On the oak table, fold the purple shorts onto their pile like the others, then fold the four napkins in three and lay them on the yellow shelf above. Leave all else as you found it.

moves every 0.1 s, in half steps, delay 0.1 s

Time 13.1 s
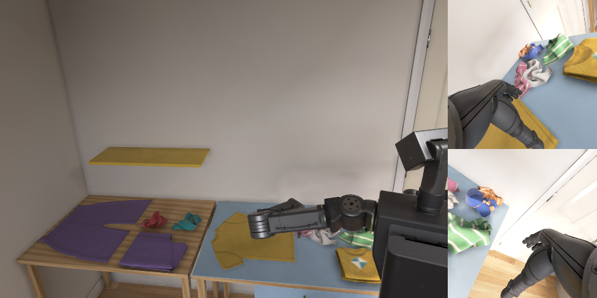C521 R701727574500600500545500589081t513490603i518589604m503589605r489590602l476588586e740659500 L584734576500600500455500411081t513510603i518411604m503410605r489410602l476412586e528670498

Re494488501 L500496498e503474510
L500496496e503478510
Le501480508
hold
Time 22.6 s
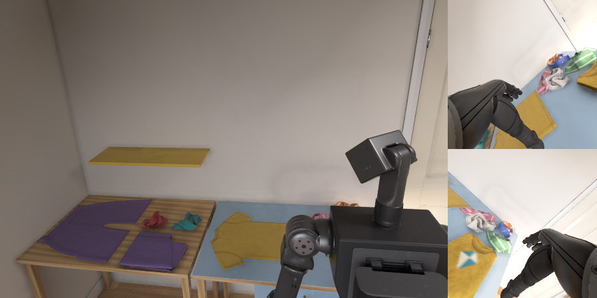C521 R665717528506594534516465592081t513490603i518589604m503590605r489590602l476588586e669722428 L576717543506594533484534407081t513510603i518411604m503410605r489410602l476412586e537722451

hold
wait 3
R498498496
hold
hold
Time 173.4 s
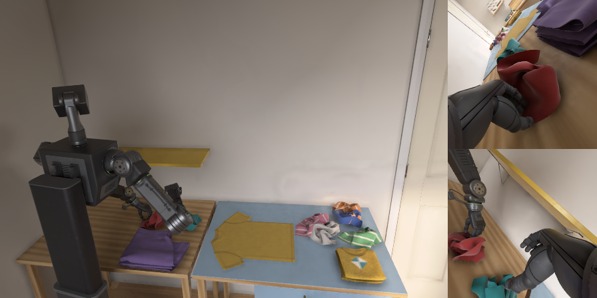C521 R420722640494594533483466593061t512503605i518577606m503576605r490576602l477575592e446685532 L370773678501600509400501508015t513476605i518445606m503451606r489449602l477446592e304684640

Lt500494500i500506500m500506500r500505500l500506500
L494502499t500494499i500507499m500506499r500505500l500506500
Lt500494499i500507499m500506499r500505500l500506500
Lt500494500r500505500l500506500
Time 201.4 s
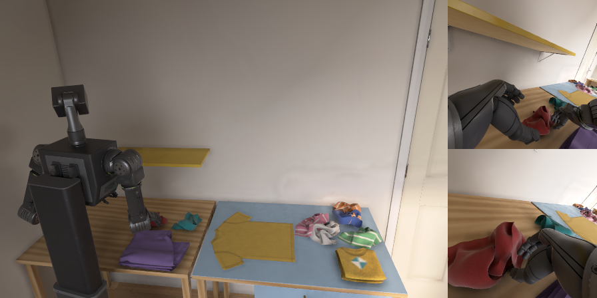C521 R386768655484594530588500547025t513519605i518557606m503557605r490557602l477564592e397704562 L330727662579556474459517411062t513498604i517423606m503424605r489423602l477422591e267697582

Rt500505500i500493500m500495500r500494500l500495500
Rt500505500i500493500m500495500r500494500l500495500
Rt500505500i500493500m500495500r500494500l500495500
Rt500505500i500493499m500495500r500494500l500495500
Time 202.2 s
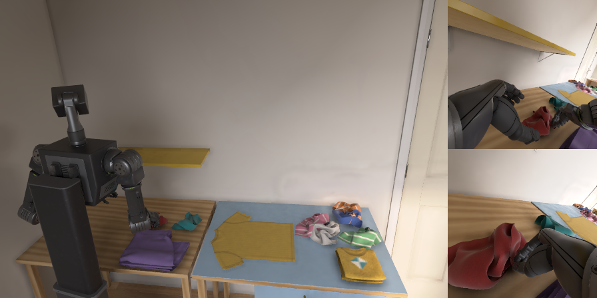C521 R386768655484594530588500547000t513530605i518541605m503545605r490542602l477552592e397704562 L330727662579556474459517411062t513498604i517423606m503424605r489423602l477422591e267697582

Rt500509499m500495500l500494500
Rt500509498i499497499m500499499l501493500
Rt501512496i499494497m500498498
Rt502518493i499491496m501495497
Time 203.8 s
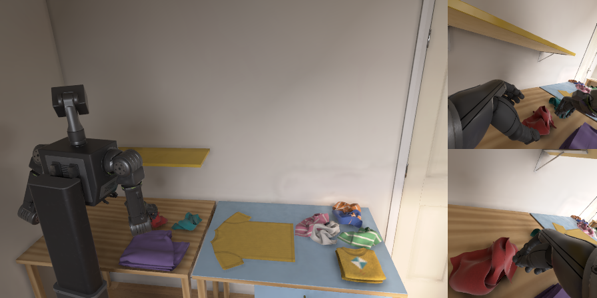C521 R386753655490595530584492554000t512539605i521538604m504540606r490538602l477540592e399704559 L330727662579556474458517411062t513498604i517423606m503424605r489423602l477422591e267697582

R498458498502486484500
R498476498
R500488498t502504498i499498499m500498499
Rt502505498
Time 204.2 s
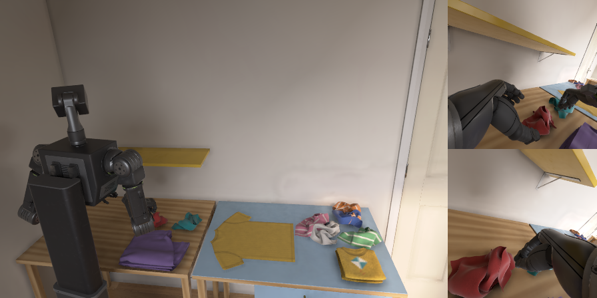C521 R385744655497595531578483560000t511536605i518542605m504542606r490542602l477544592e401704558 L330727662579556474458517411062t513498604i517423606m503424605r489423602l477422591e267697582

hold
Rt503507498i500498499m500498499
Rt503508498
Rt503507498
Rt502503499i500501500m500499499
Rt502502499
Rt502503499
Rt503507498i500499500m500498500
Rt503509497i500498499m500498499
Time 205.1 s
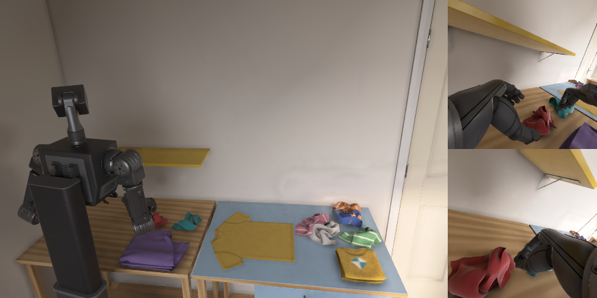C521 R385744655497595531578483561000t510536604i518540605m503542605r490542602l477544592e401704558 L330727662579556474459517411062t513498604i517423606m503424605r489423602l477422591e267697582

Rt503507498i500499499
Rt503507498i499497499
Rt503512496i499494498m501496499
hold
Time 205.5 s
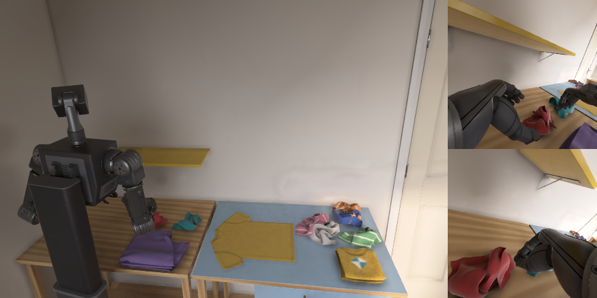C521 R385744655497595531578483561000t511538604i518542605m503542605r490542602l477544592e401704558 L330727662579556474459517411062t513498604i517423606m503424605r489423602l477422591e267697582

Rt502504499i499497499m500498499
Rt502498500i499501500m500499499
Rt502499500
Rt502503499i500498499m500498499
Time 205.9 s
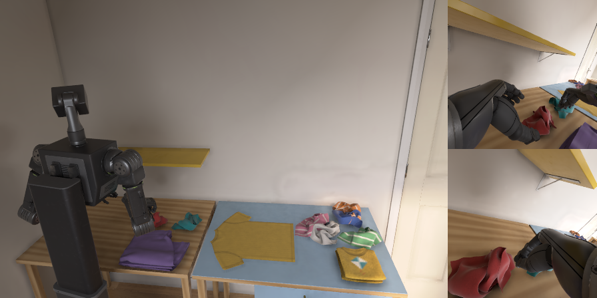C521 R385744655497595531578483561000t510536604i518541605m503542606r490542602l477544592e401704558 L330727662579556474459517411062t513498604i517423606m503424605r489423602l477422591e267697582

Rt503509497i500497499m500497499
hold
Rt503505499i500499500m501498499
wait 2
Rt502503499i499499499m500499499
Rt502504499i499498499m500498499
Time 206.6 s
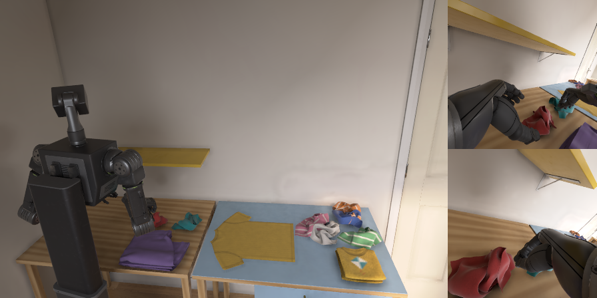C521 R385744655497595531578483561000t511537604i518541605m504542606r490542602l477544592e401704558 L330727662579556474459517411062t513498604i517423606m503424605r489423602l477422591e267697582

Rt502508497i499496498m500497498
Rt503510496i499494498m500496498
Rt503510496
Rt503510496
Rt503509497
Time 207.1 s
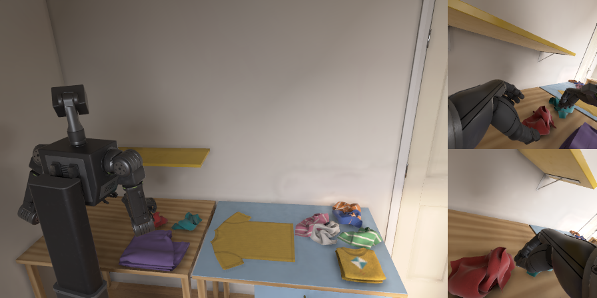C521 R385744655497595531578483561000t511538604i518541605m503543605r490542602l477544592e401704558 L330727662579556474459517411062t513498604i517423606m503424605r489423602l477422591e267697582

Rt503507497i500495498m501497498
Rt503507498m501497499
Rt503508497
Rt503511496i499494498m500495498
Rt503509497i499495498m500496498
Rt503507497i499495498
Rt502500500i499499500m500498499
Rt502500500i500501500m500499499
Rt503504499i499499500m501498499
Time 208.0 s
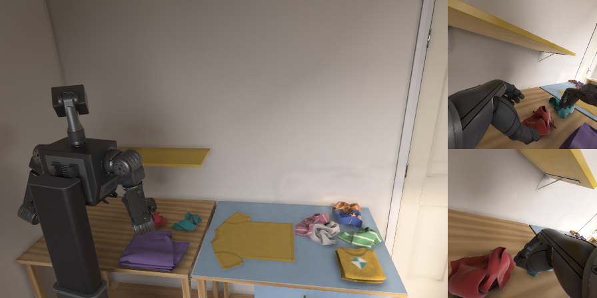C521 R385744655497595531578483561000t510537604i518540605m503543606r490542602l477544592e401704558 L330727662579556474459517411062t513498604i517423606m503424605r489423602l477422591e267697582

Rt503507498i499498499
Rt503508498i499497499m500497499
Rt503510497i500495498m500496498
Rt503508497i500495498m500496498
Rt503505499i500497499m501497499
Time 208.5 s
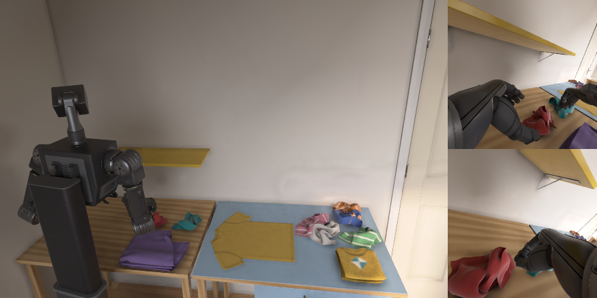C521 R385744655497595531578483561000t510539604i518542605m503543606r490542602l477544592e401704558 L330727662579556474459517411062t513498604i517423606m503424605r489423602l477422591e267697582

Rt503506498i499496499
Rm500497498
Rt502502499i499498499m500498498
Rm500498499
Rt503504499i500498499
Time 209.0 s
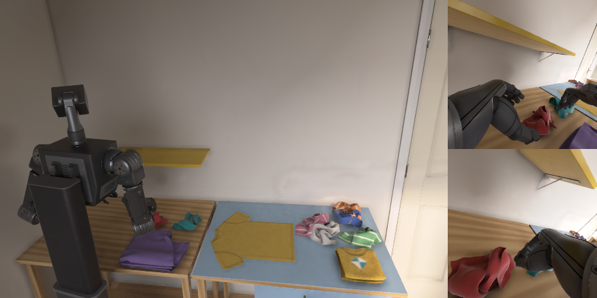C521 R385744655497595531578483561000t510537604i517541605m503543606r490542602l477544592e401704558 L330727662579556474459517411062t513498604i517423606m503424605r489423602l477422591e267697582

Rt503506498i500498499m500497499
Rt503505499
Rt503504499i500499500m500498499
Rt503503499i499500500
Ri500501500
Ri500499500
Rt503506498i500498499
Rt503507498i500497499m501498499
Rt503510497i499495498m501497498
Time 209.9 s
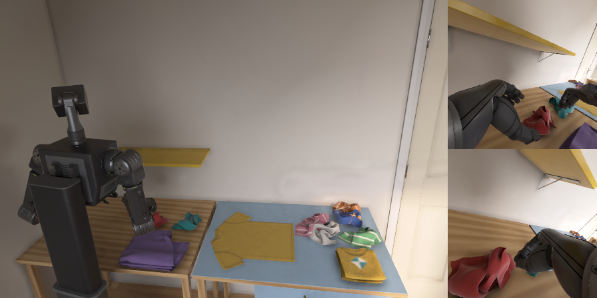C521 R385744655497595531578483561000t511537604i518542605m503542606r490542602l477544592e401704558 L330727662579556474459517411062t513498604i517423606m503424605r489423602l477422591e267697582

Rt503511497i499494498m501496498
Rt503507497i499496498m500497498
Rt503505498
Rt502502499i500498499m500497499
Rt503506498i500497499m500497499
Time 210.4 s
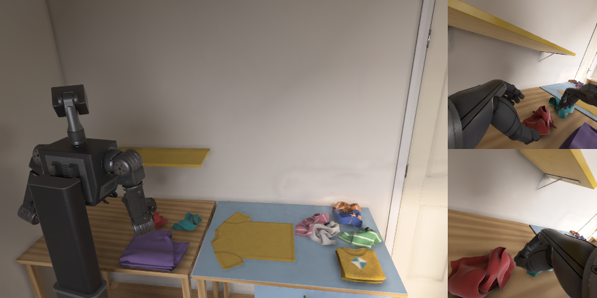C521 R385744655497595531578483561000t510538604i518541605m503543606r490542602l477544592e401704558 L330727662579556474459517411062t513498604i517423606m503424605r489423602l477422591e267697582

Rt503507498
Rt503505499i500499500
Rt503503499i499500500m501498499
Rt502502500m501499499
Rt502504499m501498499
Rt503506498i500497499
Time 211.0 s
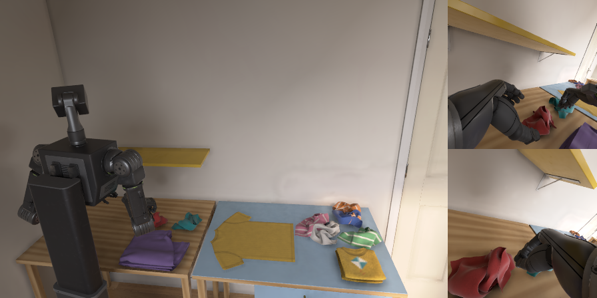C521 R385744655497595531578483561000t510537605i517542605m504543606r490542602l477544592e401704558 L330727662579556474459517411062t513498604i517423606m503424605r489423602l477422591e267697582

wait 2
Rm500497498
Rt502506498i499496498
hold
Rt503510497i499494498m500496498
Rt503512495i499493497m500495497
Rt503510496i499493498m500495498
Rt503507497i500495498m501496498
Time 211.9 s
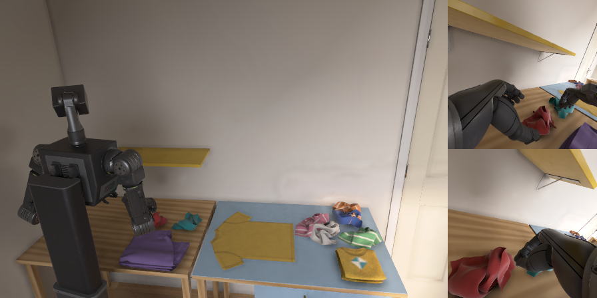C521 R385744655497595531578483561000t510539603i517542605m503543606r490542602l477544592e401704558 L330727662579556474459517411062t513498604i517423606m503424605r489423602l477422591e267697582

Rt504509497i500494498
hold
Rm500495498
Rt502503499i499497499m500497499
Rt502502500i499498500
Rt502501500m500498499
Rt502503499
Rt502503499
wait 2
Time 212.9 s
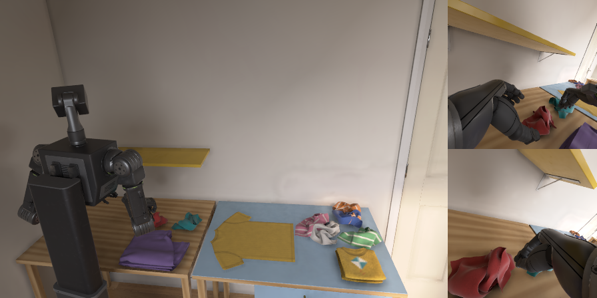C521 R385744655497595531578483561000t510537604i518541605m503543606r490542602l477544592e401704558 L330727662579556474459517411062t513498604i517423606m503424605r489423602l477422591e267697582

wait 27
R500500498500504502500
R500500498496508502500t502499500i500502501m500501500r499504500l499503500
R500504498494512503500t502488501i501512502m500508500r499513501l499509501
R500508498491516505500t502479501i500521501m500517500r500520500l499517501
R502514498489520505500t501479500i500517500m501517500r500520500l500517500
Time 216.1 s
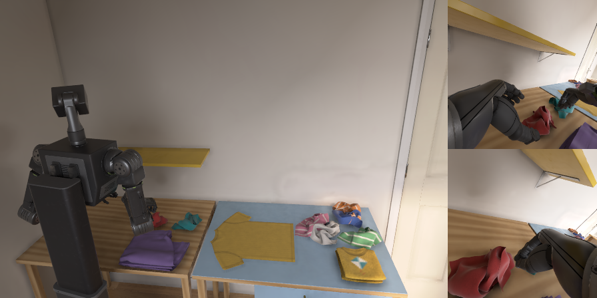C521 R385744655497596529580485558000t511534605i518545606m503545606r489547603l476547592e400704559 L330727662579556474459517411062t513498604i517423606m503424605r489423602l477422591e267697582

R502518500489522505500i499514498m501513499r501512499
R500522500489520505500m500508499l501508499e485496529
R500526498489520505500e493494531
R502530500489520505500e487494529
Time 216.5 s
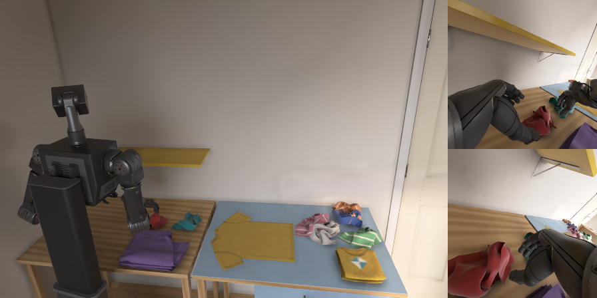C521 R385747655497597524586490550035t512515605i518563605m504562605r490565602l476564592e395704563 L330727662579556474459517411062t513498604i517423606m503424605r489423602l477422591e267697582

R502534498489522507500e471494525
R500534500489522507500e465494525
R500538498489520507500l500501500e469492525
R500544498492514503500e487492527
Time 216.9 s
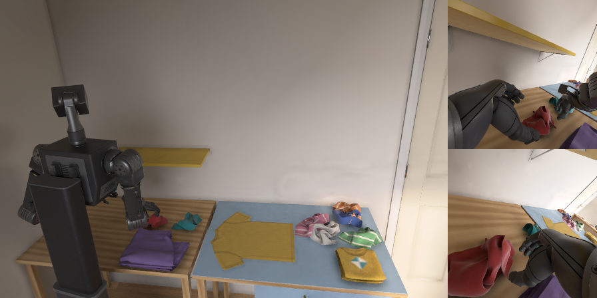C521 R385754655496598517593497537040t512513605i517566605m503566605r490566602l477567592e392703568 L330727662579556474459517411062t513498604i517423606m503424605r489423602l477422591e267697582

R500552500e505492529
R502558502e517494532
R504560502e519492534
R504552504500500502500e515492532
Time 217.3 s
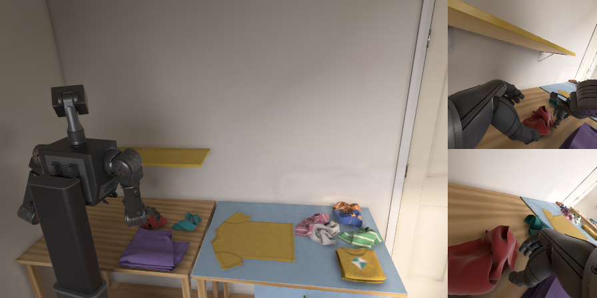C521 R385763655496599514595499531040t512513605i517566605m503566605r490566602l477568592e391701573 L330727662579556474459517411062t513498604i517423606m503424605r489423602l477422591e267697582

R504538504e511490527
R504522502
hold
hold
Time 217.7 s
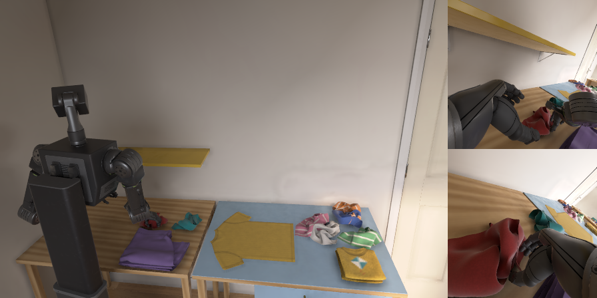C521 R385771656496599513595500531040t512513605i517566605m503566605r490566602l477568592e393700578 L330727662579556474459517411062t513498604i517423606m503424605r489423602l477422591e267697582

hold
hold
R498502498t501503500i500498500m500497500r500497500l500499500
R498504498t501505500i500495500m500495500r500495500l500496500e503498508
Rt500505500e503498508
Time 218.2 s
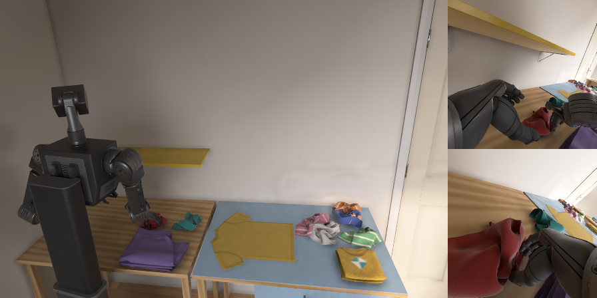C521 R385771656495599513595500531037t512515605i517565605m503564605r490564602l477567592e393700578 L330727662579556474459517411062t513498604i517423606m503424605r489423602l477422591e267697582

R500500498t500505500i500496500m500495500r500495500l500497500
Rt500504500i500496500m500495500r500495500l500496500
Rt500504500i500496500m500495500r500495500
Rt500505500i500496500m500495500r500495500l500496500
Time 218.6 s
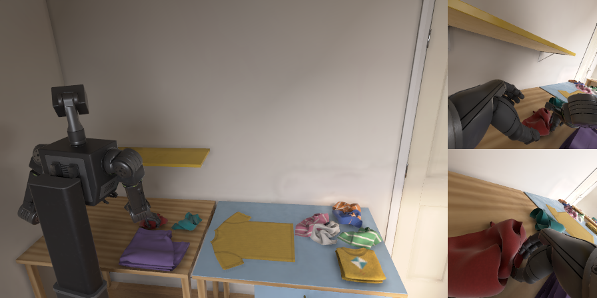C521 R385772657496599513595500531025t513520605i517559605m503558605r490558602l477562592e394700579 L330727662579556474459517411062t513498604i517423606m503424605r489423602l477422591e267697582

Rt500505500i500496500m500495500r500495500l500496500
Rt500505500i500496500m500495500r500495500l500495500
Rt500505500i500496500m500495500r500495500l500495500
Rt500505500i500496500m500495500r500495500l500494500
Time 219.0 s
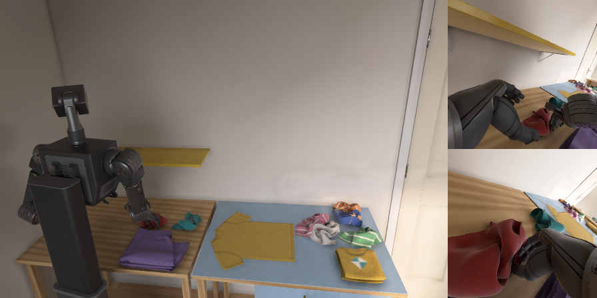C521 R385772657496599513595500531014t513526605i517554605m503551605r490552602l477557592e394700579 L330727662579556474459517411062t513498604i517423606m503424605r489423602l477422591e267697582

Rt500505500i500496500m500495500r500495500l500494500
Rt500505500i500496500m500495500r500495500l500494500
Rt500505500i500496500m500495500r500495500l500494500
Rt500506500i500496500m500495500r500495500l500494500
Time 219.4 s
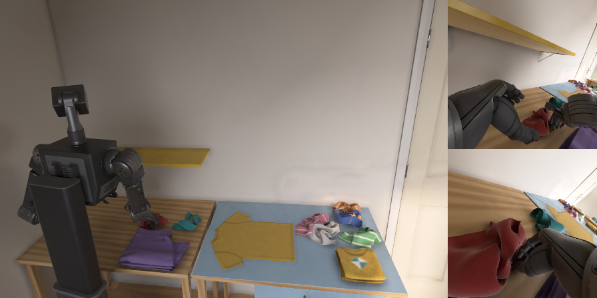C521 R385772657495599513595500531004t513531605i517550605m503546605r490546602l476550592e394700579 L330727662579556474459517411062t513498604i517423606m503424605r489423602l477422591e267697582

Rt500506500i500496500m500495500r500495500l500494500
Rt500507499i500495500m500495499r500495500l501494499
Ri500494500m500495499l501495499
Rt500505499i500493499
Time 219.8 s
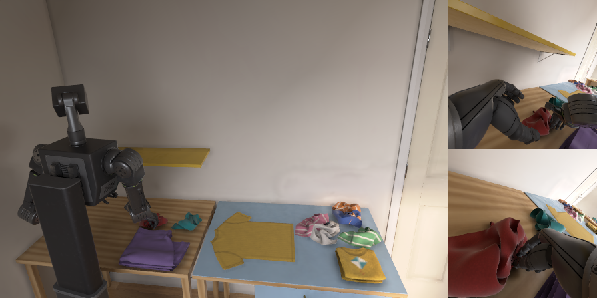C521 R385772656495599513595500531000t513535606i517547606m503541606r490539603l477542592e394700579 L330727662579556474459517411062t513498604i517423606m503424605r489423602l477422591e267697582

Rt500503499i500492498l500499500
Rt500511497i500495498
Rt501518494i499492497m501495497
Rt501524492i499490496m501494497
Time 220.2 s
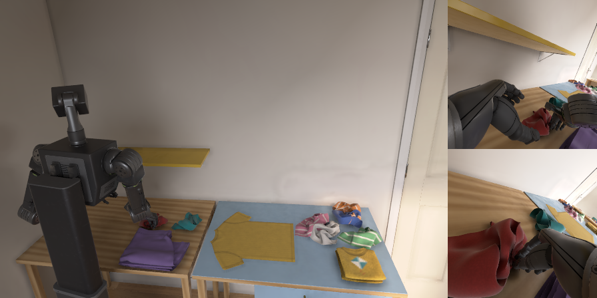C521 R385772657495599513595500531000t513533606i518544606m502540606r490538602l477540592e394700579 L330727662579556474459517411062t513498604i517423606m503424605r489423602l477422591e267697582

hold
Ri499490496
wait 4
R502486498e512500501
R502470498e526502501
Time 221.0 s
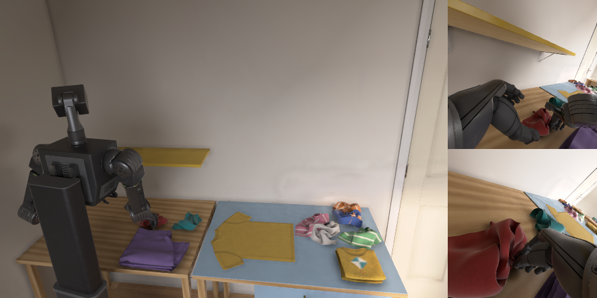C521 R385772656495599513595500531000t513535606i518543606m502537605r490538602l477540592e394700579 L330727662579556474459517411062t513498604i517423606m503424605r489423602l477422591e267697582

R500450498502496496500e527506491
R498436498503490492500e503512468
R499426494505482488500e487516452
R501422492508474483500e485516444
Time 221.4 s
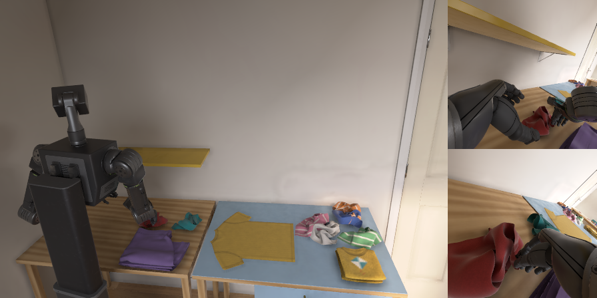C521 R385766657496599514594499533000t513535606i518543606m502537605r490538602l477540592e397701577 L330727662579556474458517411062t513498604i517423606m503424605r489423602l477422591e267697582

R501422490510470479500e497512445
R501426490510468477500e501510450
R501436490510472481500e497508453
R501450490508480485500e490506461
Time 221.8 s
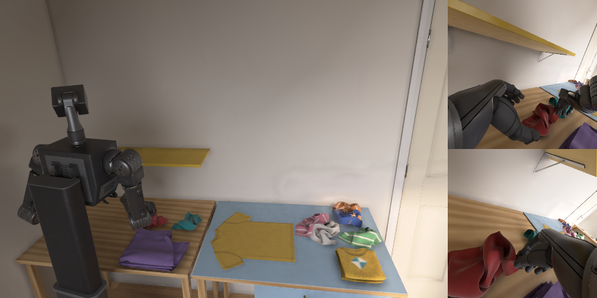C521 R385751656505598519586486549000t513535606i518543606m502537605r490538602l477540592e396703567 L330727661579556474458517411062t513498604i517423606m503424605r489423602l477422591e267697582

R503470492505488490500e490504475
hold
hold
hold
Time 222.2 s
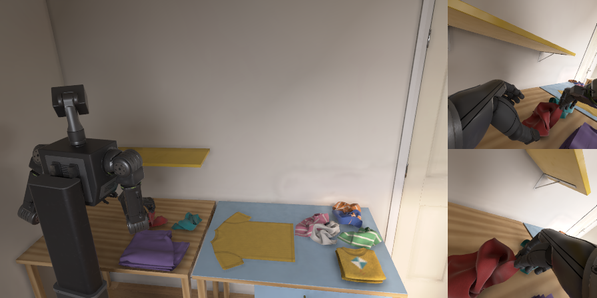C521 R385744655509597523580479556000t513535606i518543606m502537605r490538602l477540592e395704562 L330727662579556474458517411062t513498604i517423606m503424605r489423602l477422591e267697582

hold
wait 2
R500490496504496496500
R500480496507492493500e498502482
R499464494514484485500e497504472
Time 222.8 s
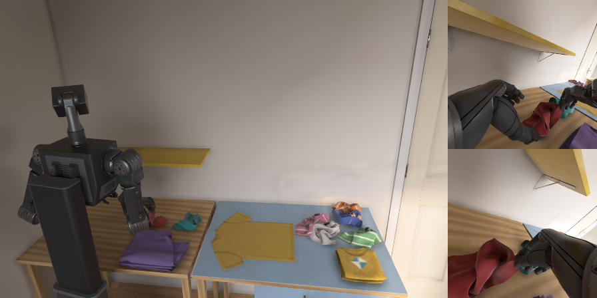C521 R385744655510597523580479556000t513535606i518543606m502537605r490538602l477540592e395704562 L330727662579556474458517411062t513498604i517423606m503424605r489423602l477422591e267697582

R499450492516480479500e505504466
R499440490518476476500
R499436490520476476500
R499434490520476476500
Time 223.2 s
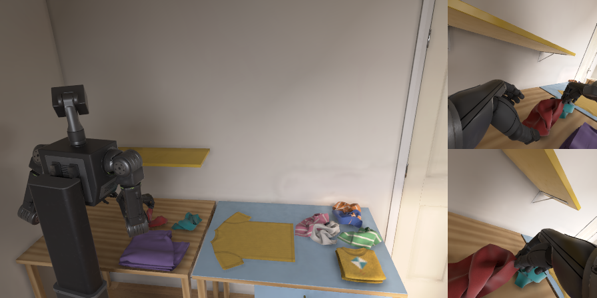C521 R385736654517593533570465562000t513535606i518543606m502537605r490538602l477540592e396705557 L330727661579556474458517411062t513498604i517423606m503424605r489423602l477422591e267697582

R499430490520476476500
R499426490520476476500
R499422490520476476500
R501420490520474478500e552494487
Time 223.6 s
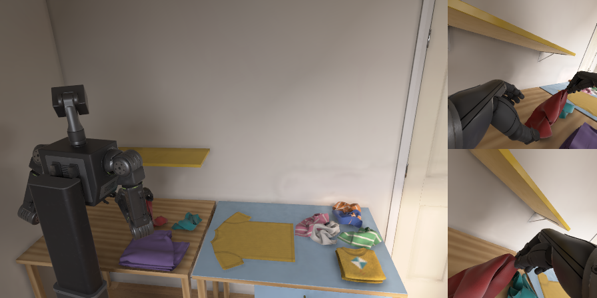C521 R385724653524585547554448566000t512535606i518543606m502538605r490538602l477540592e402705552 L330727662579556474458517411062t513498604i517423606m503424605r489423602l477422591e267697582

R501418490520474482500e555492489
R501414490522474484500e557490492
R501410490521474486500e555490493
R501404488521474486500e555488495
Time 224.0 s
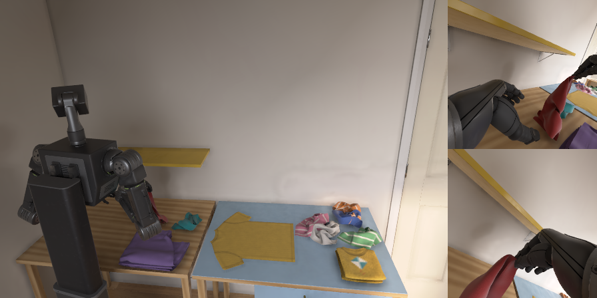C521 R385709652525576560537435566000t512535605i518543606m502538605r490538602l477540592e411703550 L330727662579556474458517411062t513498604i517423606m503424605r489423602l477422591e267697582

R501398488521474488500e554486499
R503394488521474488500e556484506
R501394488521474488500e555484509
R501408490519478490500e547484513
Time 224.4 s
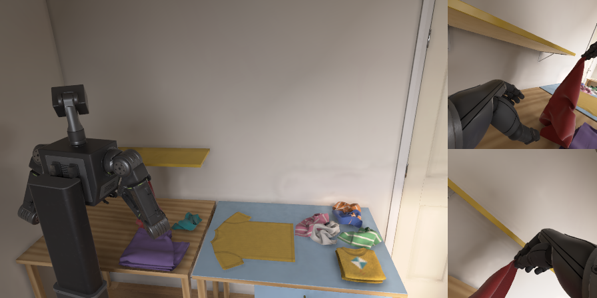C521 R385691651520566573521425562000t512535605i518542606m502538605r490538602l477540592e420701550 L330727661579556474458517411062t513498604i517423606m503424605r489423602l477422591e267697582

R501428490515484491500
R501456494511490495500
hold
hold
